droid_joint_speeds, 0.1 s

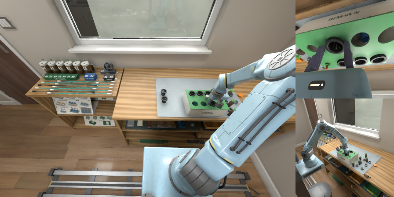R joints 48 34 24 113 -33 44 -23, 463 -230 118, 0 1 -100, -2 100 1, 54. Torso joints 496. Base. Camera 16 187 698, 63 2 -78, 3 -100 0

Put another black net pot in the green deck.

[-0.01, -0.01, 0.00, 0.01, 0.01, 0.00, 0.01, 0.19, 0.000, 0.000, 0.000, 0.00]
